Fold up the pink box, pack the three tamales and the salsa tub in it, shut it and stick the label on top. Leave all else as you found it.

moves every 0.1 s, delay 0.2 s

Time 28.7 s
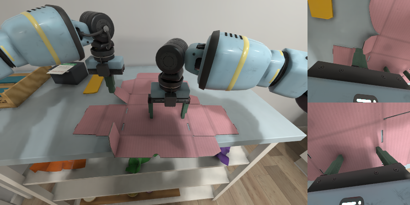C540 R512581333500600501600500498100e579526296 L462567356499600501600501499000e415521296 E500540

L530517502
R500512500 L523523501
L515526501
L508522501
L502513498
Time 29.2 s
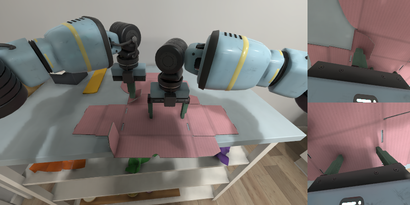C540 R511581333500600501600500498100e579526295 L480575356500600500600500498000e428525299 E500540

L498499484
R500509500499500500460 L495487469498500500540e472486493
R505495503500500500460 L496486469499500500540e476485493
R513481508500500500460 L499492478500500500540
R526479516500500501460 L503499483500500500537
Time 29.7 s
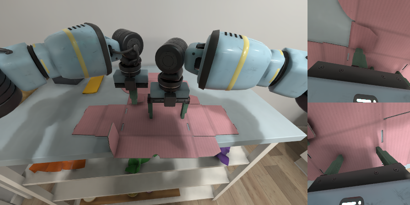C540 R511581332500600500600500498094e579526295 L480576349500600500600500498000e422524298 E500540

R537491520500500501460e520495494 L504500484499500500540
R541499524500500500460 L505500485499500500540
R542500525500500500465 L507500486500500500540
R541501524 L511501488500500500529
R542500524 L514501491
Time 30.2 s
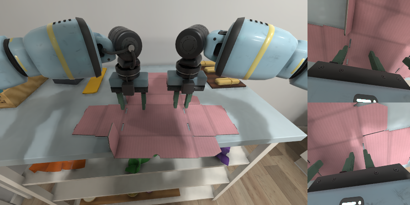C540 R526575341500600500600500498021e586523292 L482574339500600500600500498071e417521296 E500540

R542500523 L516501493
R539501522e508501497 L514500494
R523501514 L509500497
R508500505
R500500500
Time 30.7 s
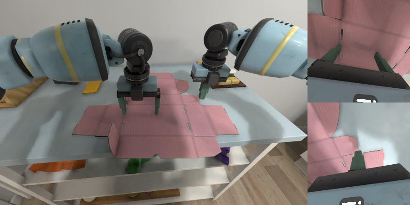C540 R549575353499600500600501498000e593526290 L489575334500600500600500498100e421521297 E500540

hold
hold
hold
L500500499
hold
hold
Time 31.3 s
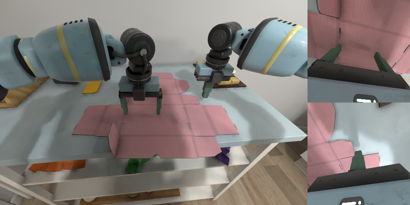C540 R551575354500600500600500498000e594526290 L489575334500600500600500498100e421521297 E500540

hold
R501510499 L501509498
R501520498 L502517497
R500519498 L501522498500500502500
R497511499 L500521500500500503500
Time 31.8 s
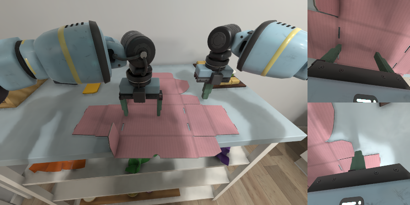C540 R551578354500600500600500498000e594526290 L490577333500600500600500498100e421521297 E500540

R493505500 L499517500
R490503501
R491497502500500500500
R493490502
R492484502
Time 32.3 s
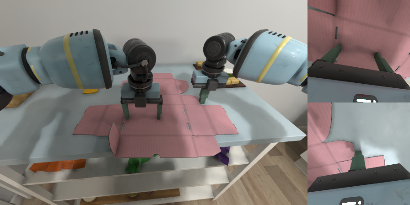C540 R549582354501600500600499498000e594529291 L490580333500600501600500498099e421524298 E500540

R489482501
R485480501e490488502
R481480501e487486502
R475483501 Le506503502
R469489501
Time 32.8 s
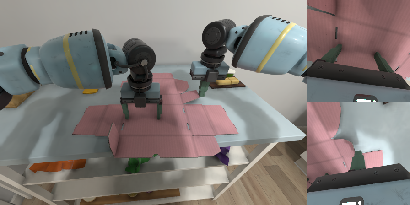C540 R546572354501600501600499497000e591525292 L490580333500600501600500498099e421524298 E500540

R462500501
R462508502
R466513503
R470517502
R478524502
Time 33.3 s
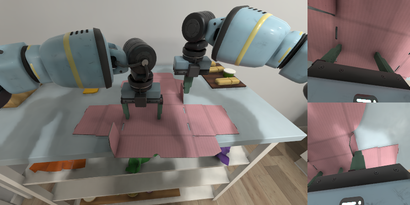C540 R529569354500600501600500498000e580522295 L490580333500600501600500498099e422523298 E500540

R485527502
R492523502
R498513499
R503496484e517492496 Le503507502
R509484466e531484492
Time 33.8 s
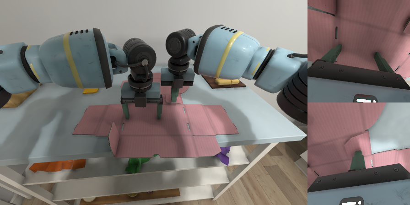C540 R520579354500600501600500498000e572528297 L490580333500600501600500498099e421523298 E500540

R519483458e543484487
R528489458
R533498458
R536501459
R537502460
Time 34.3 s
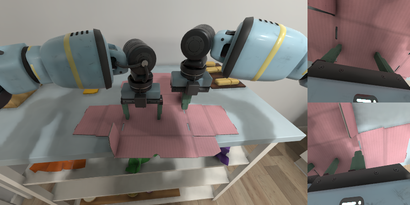C540 R529574335500600501600500498000e589523292 L490580333500600501600500498099e421523298 E500540

R536503460
R536503459e541501470
R534502462e537500469
R521502477
R508501493
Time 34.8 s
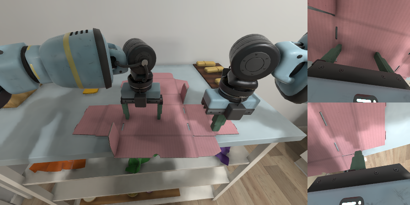C540 R547575312500600501600500498000e614524278 L490580333500600501600500498099e421523298 E500540

hold
hold
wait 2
R501501503
hold
hold
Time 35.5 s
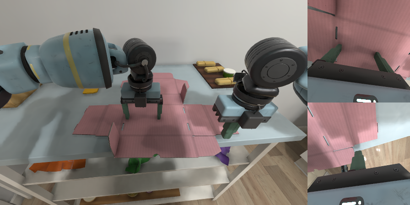C540 R551575307500600500600500498000e619524272 L490580333500600501600500498099e421523298 E500540

R500501502
hold
R500503502
R501512503
R501520503
R500518502
R498512502
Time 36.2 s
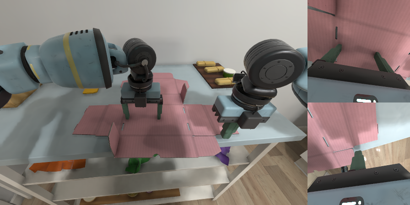C540 R551577308500600500600500498000e619525273 L490580333500600501600500498099e422523298 E500540

R493506502
R488504502
R488499502
R493493502
R493485502
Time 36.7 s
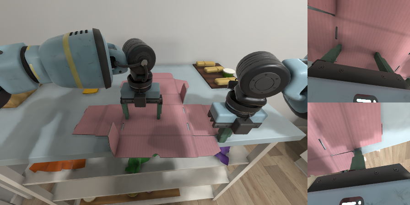C540 R549581308500600500600500498000e618527275 L490580333500600501600500498099e421523298 E500540

R491481502
R487480502e491487504
R482480501e487484506
R475483501e482486510
R469489501e480491513
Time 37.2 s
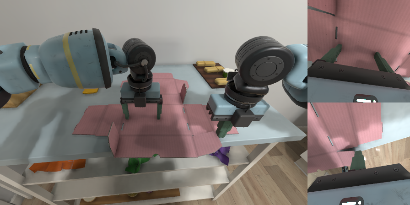C540 R546574308501600500600499498000e615523276 L490580333500600501600500498099e421523298 E500540

R463500502
R462507502
R465512502
R470518502
R478524502
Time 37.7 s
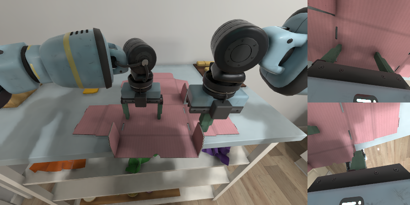C540 R531569309500600500600500498000e603519283 L490580333500600501600500498099e422523298 E500540

R485527502
R492522502e493507505
R497512500
R498493492497500500500
R499478480494500500500
